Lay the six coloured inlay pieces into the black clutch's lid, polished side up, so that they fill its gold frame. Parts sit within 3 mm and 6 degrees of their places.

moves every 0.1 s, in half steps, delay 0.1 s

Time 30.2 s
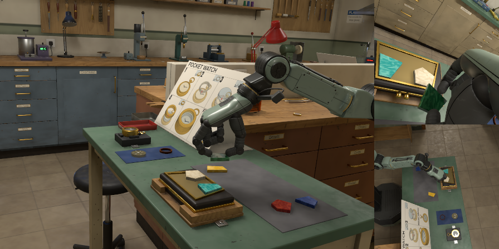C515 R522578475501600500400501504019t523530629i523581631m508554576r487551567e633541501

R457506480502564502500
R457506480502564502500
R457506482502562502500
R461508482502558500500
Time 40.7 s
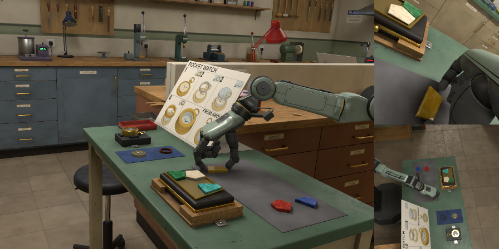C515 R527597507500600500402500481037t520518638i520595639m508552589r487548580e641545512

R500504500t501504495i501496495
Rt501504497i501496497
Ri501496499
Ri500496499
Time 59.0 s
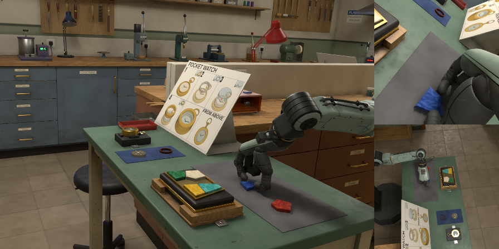C515 R549599482500600500455500589020t522529629i523583630m508553589r487548580e642544497

Rt500502500i500495500
Rt500502500i500495500
Rt500499500i500498500
Rt500501499i500498499r500500499
Rt501503498i501497498m500500497r500500497
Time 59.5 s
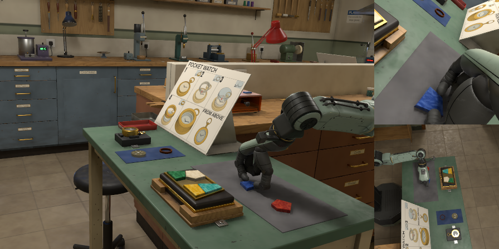C515 R549599482500600500455500589016t522530629i523578631m508553589r487548580e642544497

Rt501506498i501495498m500500496r500500496
Rr500500496
Rt500506498i501493498m500500496r500500496
Rm500500496r500500497
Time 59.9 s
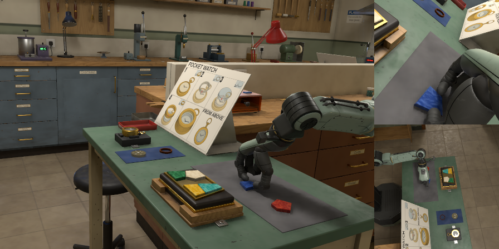C515 R549599482500600500455500589015t523532629i523579631m508553585r487548575e642544497

Rm500500496r500500497
R500502500m500500496r500501497
hold
Rm500500497r500501497
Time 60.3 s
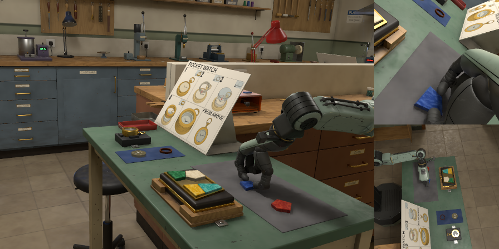C515 R549599482500600500455500589015t523532629i523579631m508553579r487549571e642544497

Rm500500497
R500498500m500501497r499501498
R498480498500498500500
R493460497500492500500
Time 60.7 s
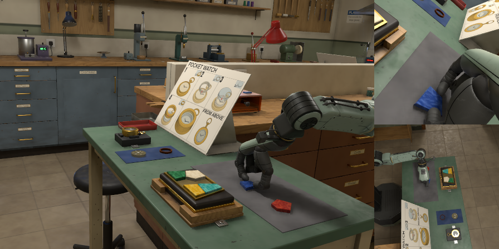C515 R549597482500600500454500589015t523532629i523579631m508554576r486550568e642544497

R480440489500476500500r500502499
R466432479500460500500
R457444472500450500500
R453462471500444500500
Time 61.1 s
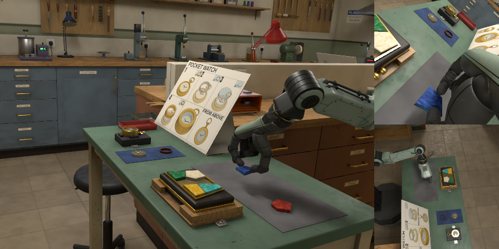C515 R544585478500600500436500577015t523532629i523579631m508554576r486552567e642544496

R451476471500440502500
R451484469500440502500
R451492469498442500500
R451498469498440500500
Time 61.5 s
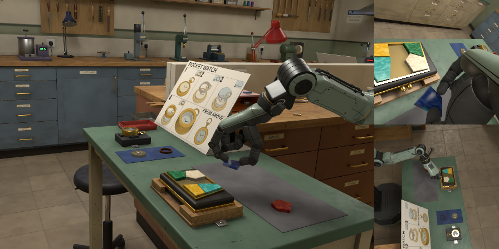C515 R532580471501600501407501536015t523532629i523579631m508554576r486552567e638543497

R451502469498440502500
R453506469498442502500
R451510469498440502500
R453516471496442501500
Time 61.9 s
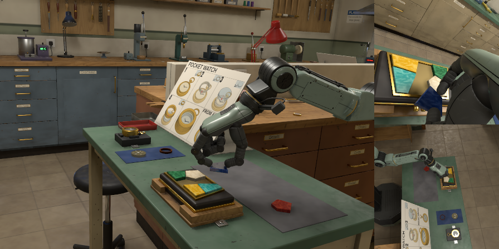C515 R521581464500600502400501491015t523532629i523579631m508554576r486552567e630540497

R462518477496456501500
R476516485498470502500
R489510492498484502500
hold
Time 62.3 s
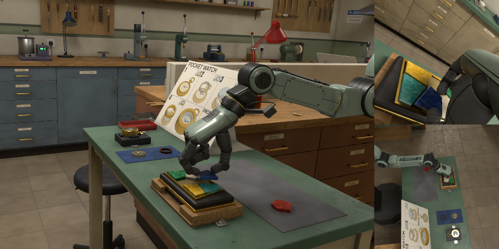C515 R515584460500600501405500468015t523532629i523579631m508554576r486552567e624538498

R502502500
hold
Rt499505498
hold
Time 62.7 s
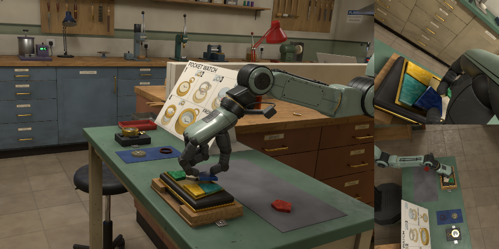C515 R515585460500600500406500467015t523532629i523579631m508554576r486552567e624537498

hold
R500504500
R500508500500498498500
R500514500
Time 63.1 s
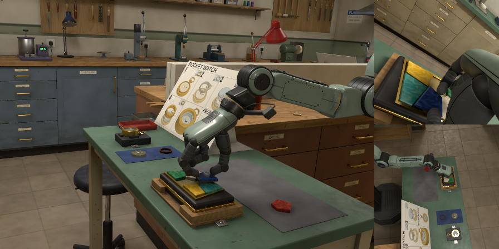C515 R515585460500600500406500467015t522532629i523579631m508554576r486552567e624537498

R498514500
R500512500
R500506500t500502499i501496499
Rt500499500i500499500
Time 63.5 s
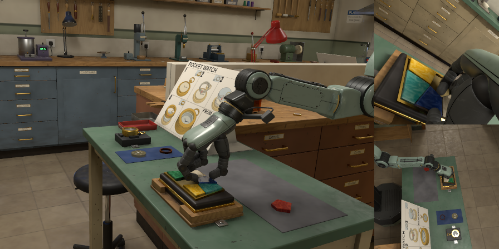C515 R515588460501600500406501466015t522532629i523579631m508554576r486552567e624537498

Ri500501500
hold
Rt500498500i500502500
Ri500502500
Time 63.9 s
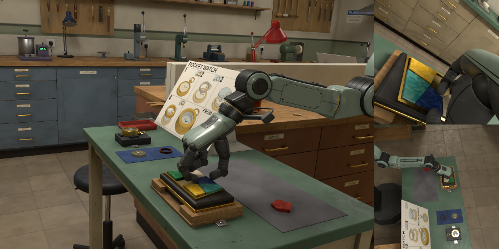C515 R515588460500600500406500466017t522531629i523580631m508554576r486552567e624537498

Rt500497500i499504500
Rt500499500m500499503r500499503
Rm500499508r500499506
Ri500500499m500498509r500499506
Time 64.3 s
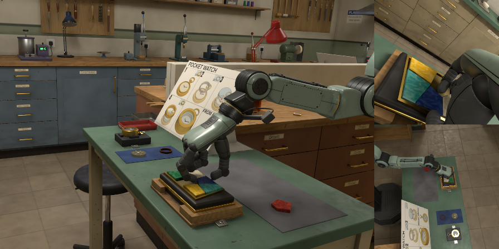C515 R515588460500600500406500466021t522529629i522584631m508553579r486551570e624537498

Rm500499508r500499506
Rm500500506r500498505
Rr500498505
hold
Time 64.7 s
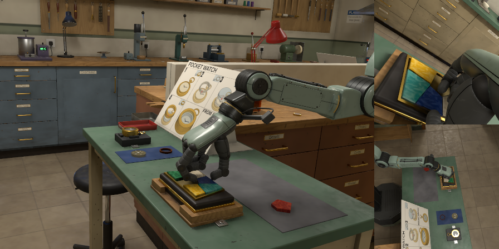C515 R515588460500600500406500466020t522529629i523583630m508552588r486549578e624537498

Rr500499502
R500494500m500500501
R500482500
R510476499500496500500
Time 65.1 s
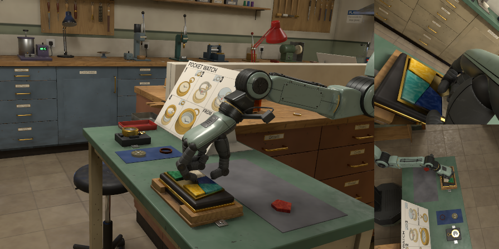C515 R515586460500600500406500466020t522529629i523583630m508552590r486548580e624537498

R528476496500486500500
R553482490500472500500t500497499i499504500
R577488486500460500500t500493500i499507501
R593498484500452500500t499492503i498508503
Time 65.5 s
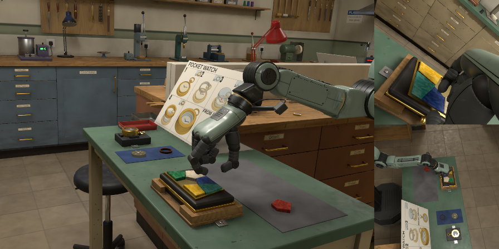C515 R525582458500600500414500449025t522526629i522587630m508552590r486548580e631541500

R597506484500450498500i499505503
R597512484500450498500
R594518482498450498500
R590528482497450496500
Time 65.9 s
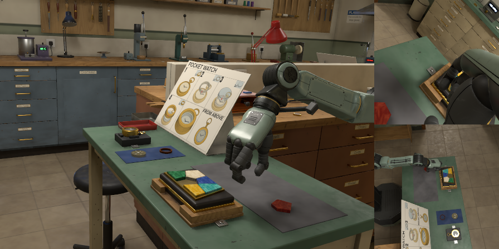C515 R546584455499600500439499421032t521521632i521592633m508552590r486548580e643545503

R587538485499452496500
R571542487500462498500
R544542493500478498500
R520532497500490498500
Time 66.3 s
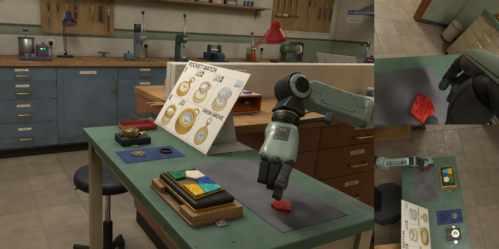C515 R561593452499600500463500407032t521521632i521592633m508552590r486548580e650547505

hold
R500504500
R500500500
hold
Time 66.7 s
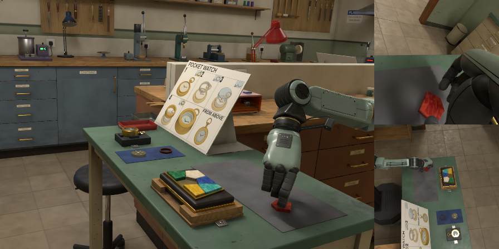C515 R562595452500600500464500407032t521521632i521592633m508552590r486548580e651547505

R500504500
R498510498
R498514498
R500516500
R500514500t501504497i501496497
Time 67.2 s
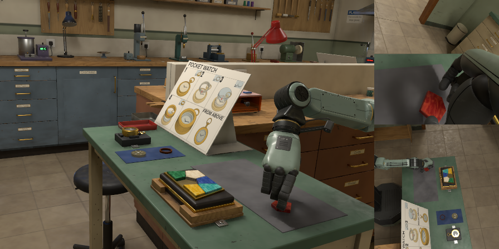C515 R562596452500600500464500407032t521521632i521592633m508552590r486548580e650547505

R500508500t501505497i501495497
R500504500
Rt500502499i500497499
Ri501495500
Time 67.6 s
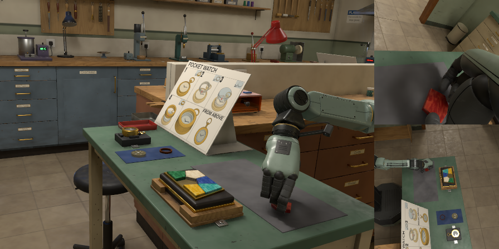C515 R562599452500600500464500407026t522525629i522587631m508552590r486548580e651547505

Rt501501500i501495500
Rt501504500i501495500
Rt500502499i500499499
Rt500504498i500497498m500500498r500500498
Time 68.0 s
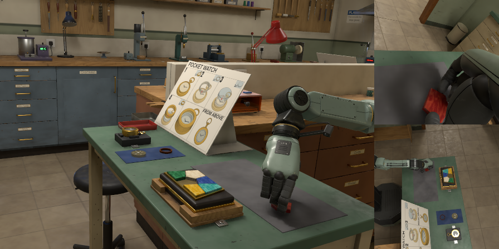C515 R562599452500600500464500407024t522526629i523584631m508552590r486548580e651547505

Rt500506498i500495498m500499496r500500496
Ri501494498
R500486500i501493498m500500496r500500496
R498464500500502500500m500500496r500500497
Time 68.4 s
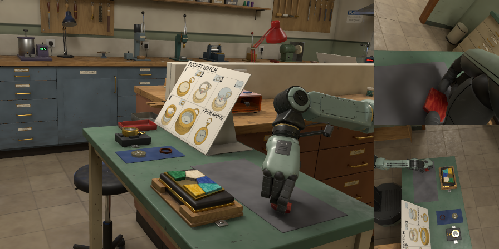C515 R562598452500600500464500407023t522526629i522585631m508552585r486548575e651547505

R490438501500512500500m500500496r500500497
R480416501500524498500m500500496r500501497
R466410503500538498500
R452420503500554500500m500500496r500501497
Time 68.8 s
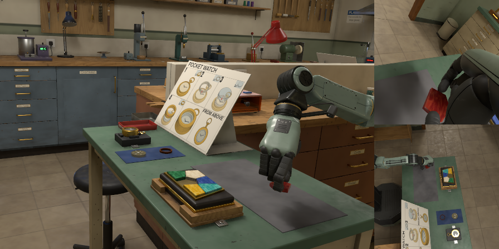C515 R559583452500600500452500412023t522526629i522585631m508552581r486549572e650546505

R444436504500564500500
R442452505500566500500m500501497r500501497
R442466503500566500500
R442476505502568502500
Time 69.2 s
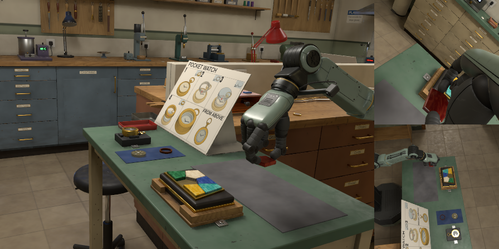C515 R547571453501600499417500444023t522526629i522585631m508552577r486550568e645545502

R442482505502568502500m500501499r500502499
R442488505502566502500
R440492505502566500500
R440496505502568500500
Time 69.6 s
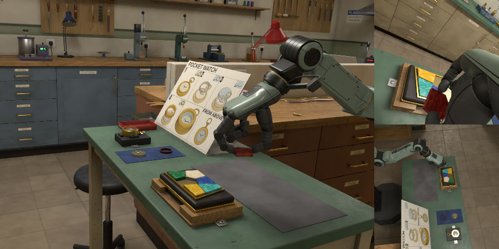C515 R532567454501600499400501499024t522526629i522585631m508554576r486552567e634541494

R442500503502568502500
R442504505502566502500
R444506504502564502500
R446508504502562500500
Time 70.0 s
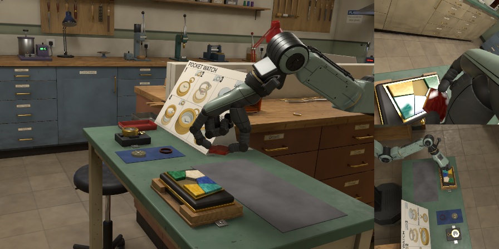C515 R519567455500600499412500548024t522526629i522585631m508554576r486552567e621533485

R452510503502558500500
R458510504502550500500
R462510504500542500500
R464510503500540502500
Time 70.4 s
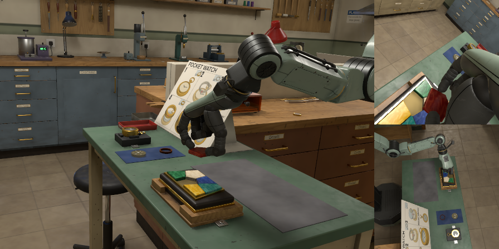C515 R511569456501600500434501575024t522526629i522585631m508554576r486552567e610524478

R470512502502536502500
R474514502502530500500
R484508500500518500500
hold
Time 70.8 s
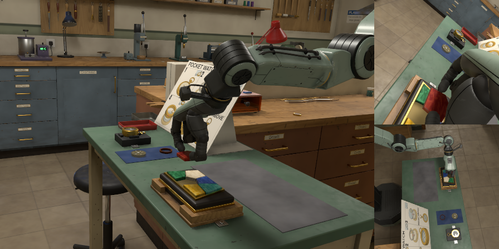C515 R504572456500600500456500590024t522526629i522585631m508554576r486552567e597508472

R502500502
hold
hold
R500510500e502512500
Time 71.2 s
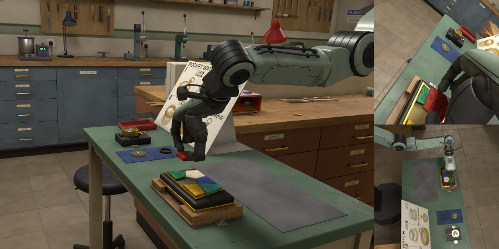C515 R504572457500600500456500590024t522526629i522585631m508554576r486552567e597508472

R500526500e502526500
R500540500e500538500
R500544500e500542500
R500542500e500542500
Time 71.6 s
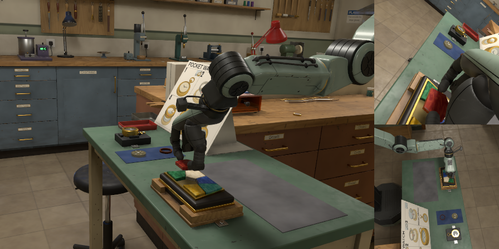C515 R504579457500600500456500590024t522526629i522585631m508554576r486552567e597513472

R500534500e502542500
R500518500t498505498e502526500
hold
hold
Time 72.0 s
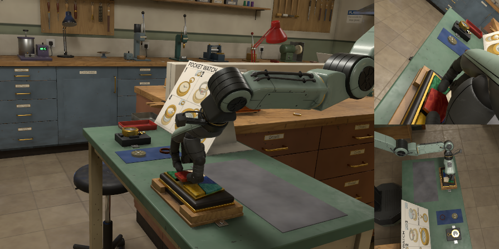C515 R504585457500600500456500590024t522527629i522585631m508554576r486552567e597521472

hold
hold
R502504498
R504508497
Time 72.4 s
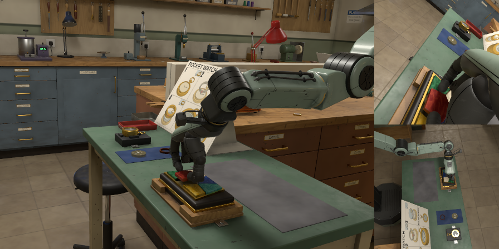C515 R504585456500600500456500590024t521527629i522585631m508554576r486552567e597521472

R504508499
R502508500
R500508500
R500508500t501504499i501495498
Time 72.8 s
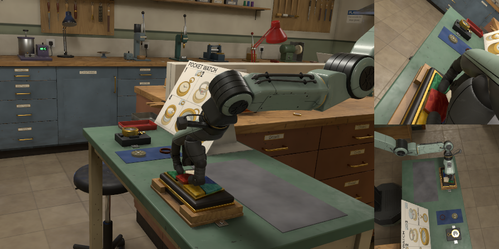C515 R505587456500600500456500590024t521527629i522585631m508554576r486552567e597521472

Rt500501500i500498500
Rt500499500i500501500
hold
Rt500499500i500502500
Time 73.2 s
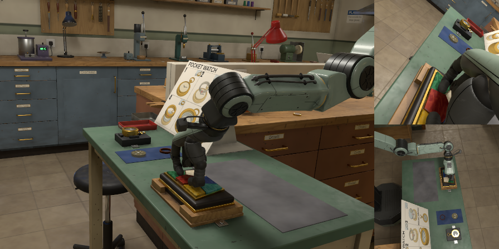C515 R505587456500600500456500590024t521526629i522585630m508554576r486552567e597521472

Rt500498500
Rt499497500i499505501
hold
Ri499505501
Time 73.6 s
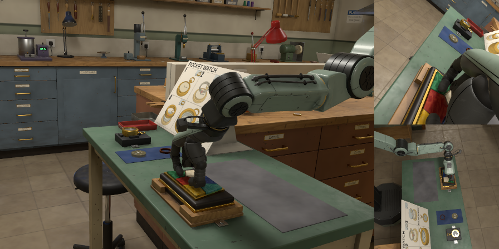C515 R505587456500600500456500590029t520523629i522588631m508554576r486552567e597521472

hold
hold
hold
R500492500
R502478500
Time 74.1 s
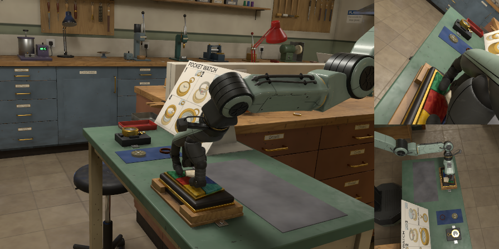C515 R505587456500600500456500590030t520523629i522590631m508554576r486552567e597521472

R510460499497504507500t501500500m500499504r500498503
R521450495496508513500t501499502i500500501m500498508r500497507
R535454491492510517500t498495508i499503507m500498509r500497508
R543462490489514522500t497492513i499503510m500500508r500498508
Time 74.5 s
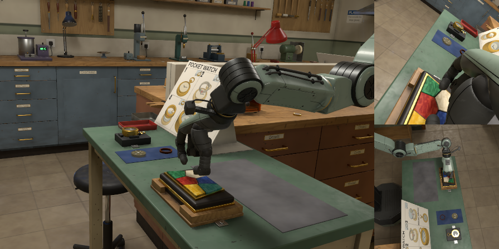C515 R507578455493600498459499591031t521522630i521592632m508552582r486549572e601526473

R547470489490516526500t499492514i498508514m500501506
R553472488488518528500t501494510i499506510r500500504
R560474485482520531500
R568476482479522534500t500495502
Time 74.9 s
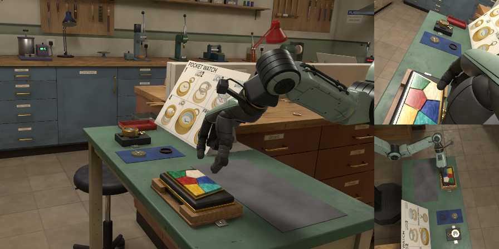C515 R519570452469594489473503596046t520512647i519601648m508552589r486548579e618541476

R578478480475524538500t500499500
R588478479470526543500
R590480478466526545500
R586486479466522542500t500501500
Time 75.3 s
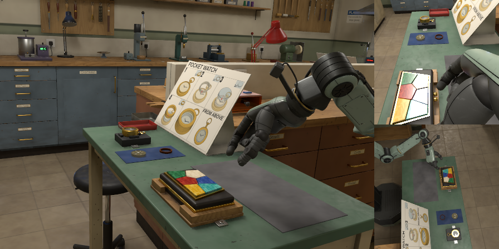C515 R534565448442579479486515598047t520511647i519601648m508552589r486548580e632549480

R570492481469518533500
R547496487477512524500
R527498492486506514500
R512500496493502507500
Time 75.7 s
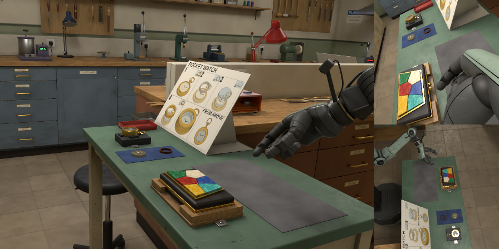C515 R547562444423558473492533594046t520511647i519601648m508552589r486548580e649557488

hold
hold
hold
hold
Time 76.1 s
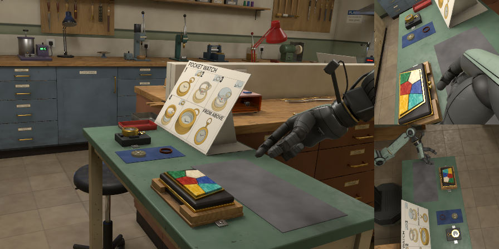C515 R547562444423557472492534594046t520511647i519601648m508552589r486548580e649557489

hold
hold
hold
hold
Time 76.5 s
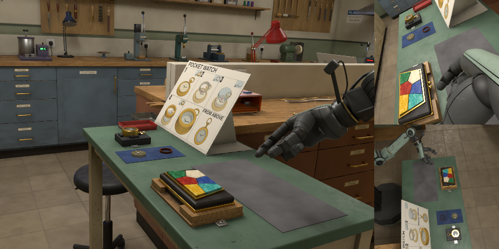C515 R547562444423557472492534594046t520511647i519601648m508552589r486548580e649557489

hold
hold
hold
hold
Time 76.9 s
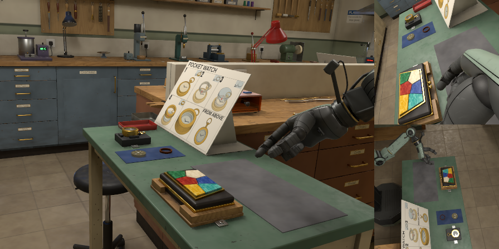C515 R547562444423557472492534594046t520511647i519601648m508552589r486548580e649557489

done
